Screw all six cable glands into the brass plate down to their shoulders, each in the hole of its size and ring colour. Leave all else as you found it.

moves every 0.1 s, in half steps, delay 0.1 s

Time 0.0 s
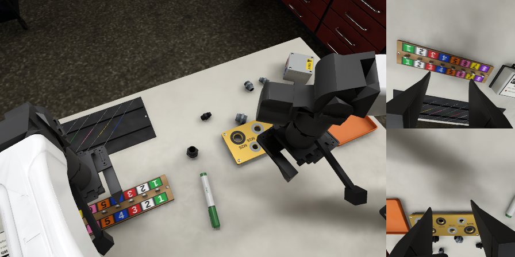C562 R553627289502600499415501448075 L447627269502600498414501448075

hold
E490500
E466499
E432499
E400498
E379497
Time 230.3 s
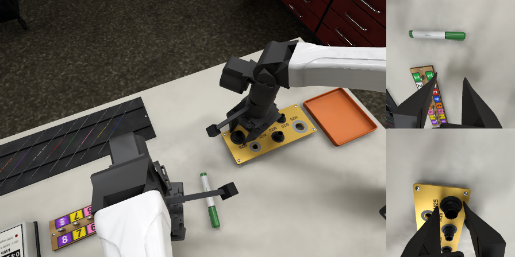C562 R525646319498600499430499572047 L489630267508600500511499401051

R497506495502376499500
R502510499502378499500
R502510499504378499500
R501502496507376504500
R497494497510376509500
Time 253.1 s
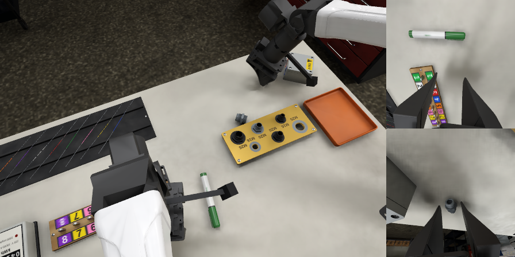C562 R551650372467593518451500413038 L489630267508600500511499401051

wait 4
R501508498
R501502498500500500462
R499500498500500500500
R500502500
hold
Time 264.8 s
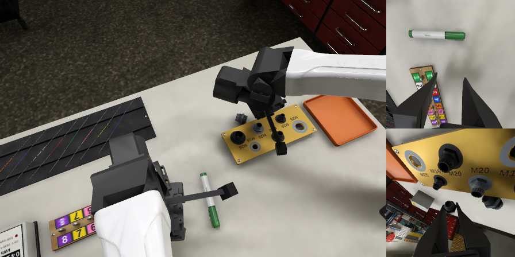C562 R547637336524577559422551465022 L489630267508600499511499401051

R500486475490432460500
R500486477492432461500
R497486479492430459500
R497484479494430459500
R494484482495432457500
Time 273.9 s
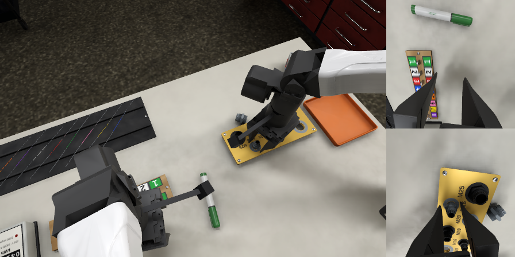C562 R536645312497600499423498564036 L480629265508600500525498403051

R498504499502378501500
R502506499502376499500
R501506502502378499500
R500506500502378499500
R501506498502376499500
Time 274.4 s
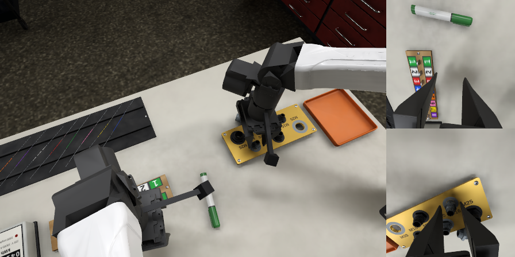C562 R536645312498600499406497466036 L480629265508600500525498403051

R501506498502376499500
R498506499502376499500
R498500501504380501500
R495494503505378503500
R498494501505376503500
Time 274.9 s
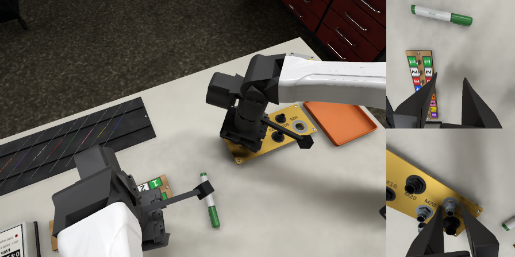C562 R535645312498600499482499402036 L480629265508600500525498403051

R500494500505376503500
R498490499505378503500
R496488499505378505500
R497488497503378505500
R499490498503376503500
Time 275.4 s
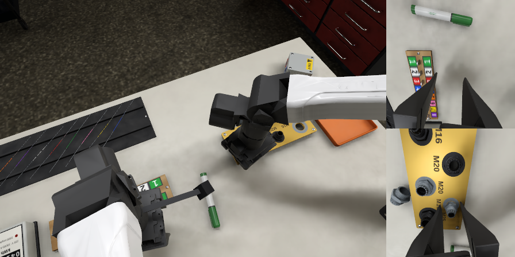C562 R535646312497600499576501436036 L480629265508600500525498403051

R499492502505376503500
R500494506506386502500
R501494504506424502500
R501492504503468503500
hold
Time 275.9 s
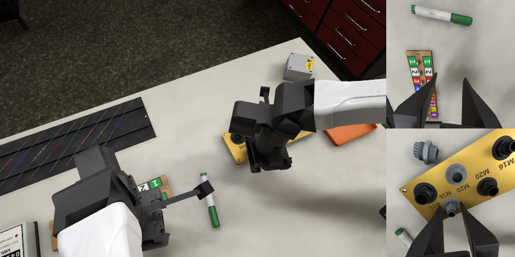C562 R535645313498600499599502513036 L480629265508600500525498403051

R501492504
R501494504501500502464
R500496500499500502500
R501498498
R498498499499500502500
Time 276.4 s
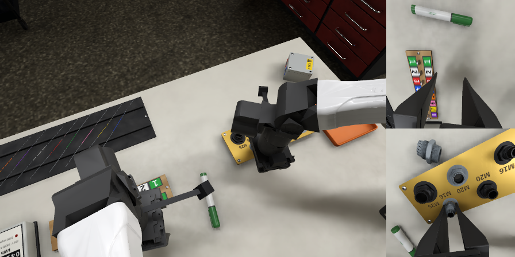C562 R535645312498600499599502516019 L480629265508600500525498403051

R498498499499508502500
R497504495498548499500
R497508495496592499500
R498508499495618497500
R501508504495622497500
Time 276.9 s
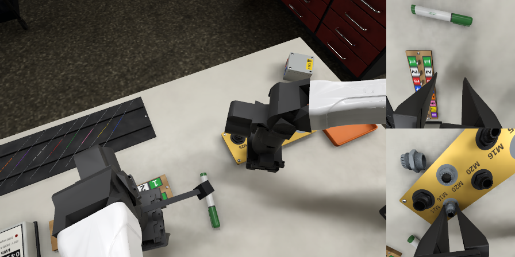C562 R536646313498600499594501466019 L480629265508600500525498403051

R499508502497622497500
R499508502499624498500
R499506502498624499500
R499508502498624499500
R498508501499624498500
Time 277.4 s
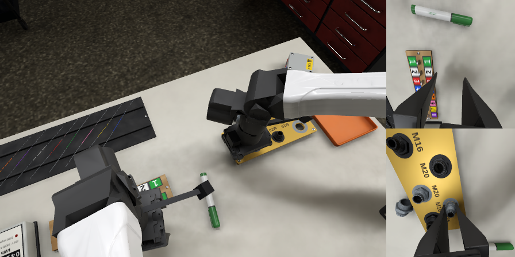C562 R536646313498600499528500404019 L480629265508600500525498403051

R498506501499624498500
R496500501498624501500
R496494501497624503500
R496494501498624501500
R495494503498622501500
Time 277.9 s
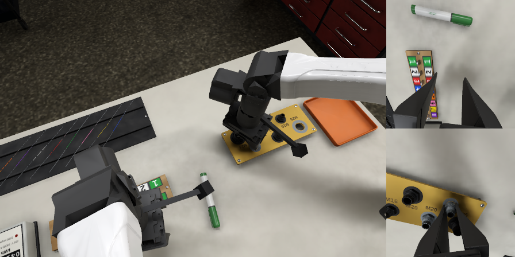C562 R536646312498600499423497436019 L480629265508600500525498403051

R497494503499622502500
R497496503499624502500
R497496503498626501500
R497496503498624501500
R496496501498622501500
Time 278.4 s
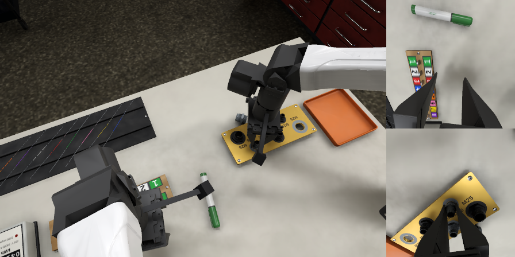C562 R535645312498600499406498534019 L480629265508600500525498403051

R497496497499614502500
R498498501499578502500
R499500504500536500517
hold
R500500500
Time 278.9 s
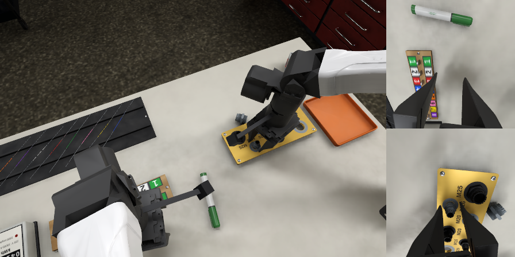C562 R535646313497600499437499578036 L480629265508600500525498403051

hold
R500500500502492501500
R501500502502454501500
R501500502502410501500
R498502501502384501500
R497506497502378499500
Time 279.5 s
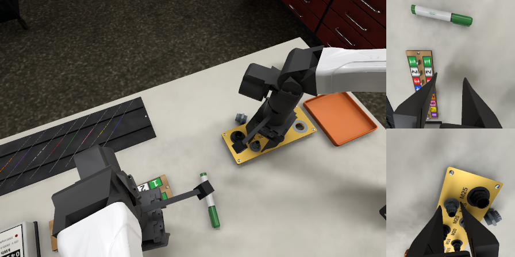C562 R535645312497600499412498547036 L480629265508600500525498403051

R500506500502376499500
R500506500502376499500
R500506500502376499500
R501506498502378499500
R500506500502376499500
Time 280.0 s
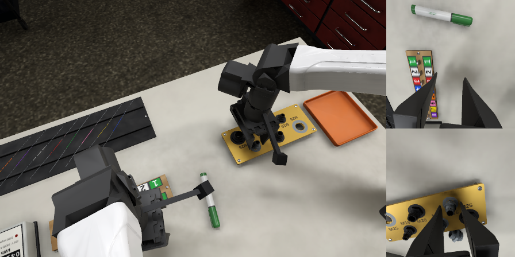C562 R535645312498600499415498447036 L480629265508600500525498403051

R500506500502378501500
R498500501504378501500
R496494501505378503500
R496494501505378503500
R498494499505376503500
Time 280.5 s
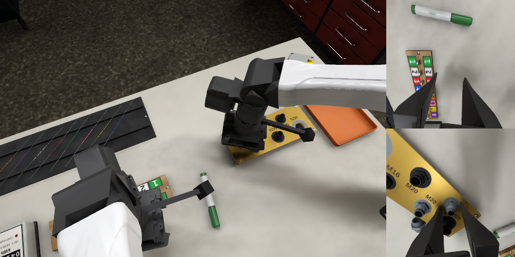C562 R535645312497600499504499400036 L480629265508600500525498403051

R499492498503378503500
R497488497503376505500
R497488497503376505500
R497492495505376503500
R500494500505380503500
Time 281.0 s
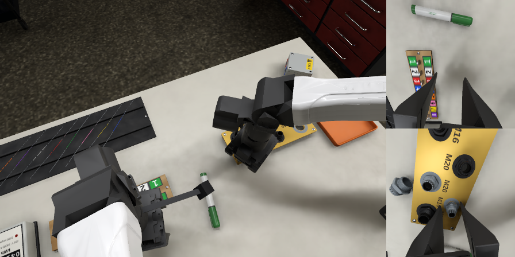C562 R535645312497600499589502454036 L480629265508600500525498403051

R502494507506388502500
R501492502504424501500
R501492502503466503500
R501492504
hold
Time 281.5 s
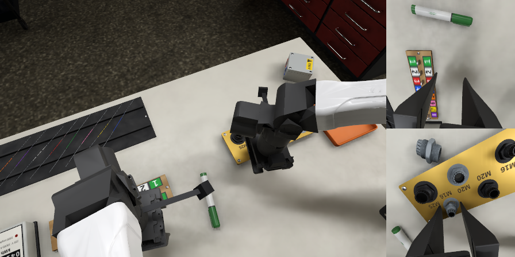C562 R535646313497600500599503516036 L480629265508600500525498403051

R501492504501500502464
R500496500500500500500
R501498498
hold
R498498501499508502500
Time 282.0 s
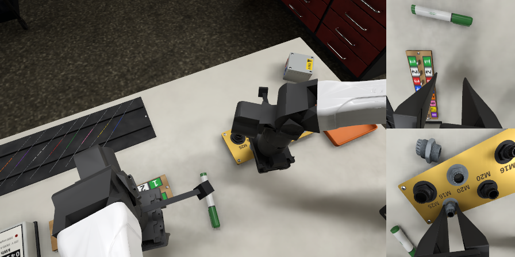C562 R535646312498600499599502516019 L480629265508600500525498403051

R499504498498548499500
R499508496497592497500
R500508500495620497500
R501508504497624497500
R501508502497624497500
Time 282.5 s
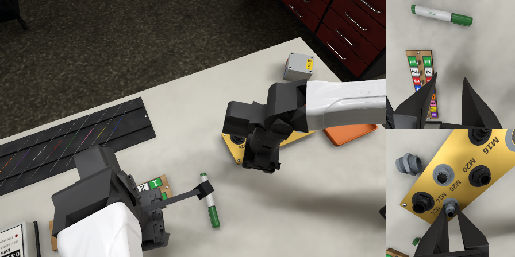C562 R536646312498600499590502456019 L480629265508600500525498403051

R501508502499622498500
R499508502499624498500
R499508502499624498500
R499508502497624497500
R500506500496624499500
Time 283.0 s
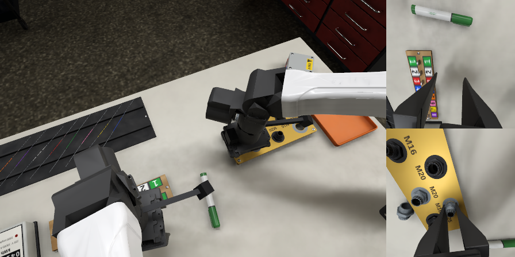C562 R536646313498600500508500400019 L480629265508600500525498403051

R498500501498626501500
R498496501498624501500
R498494501498624501500
R498494501498624501500
R498494501498624501500
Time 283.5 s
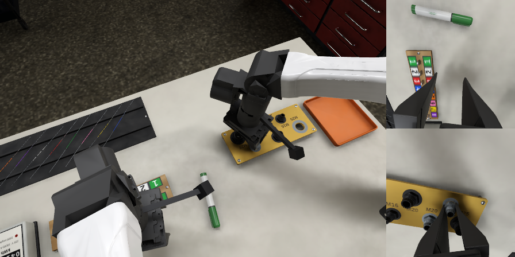C562 R536646313497600500417498444019 L480629265508600500525498403051

R498494501497624503500
R498496501497626503500
R498496501498622501500
R496496499498622501500
R495496497498614501500
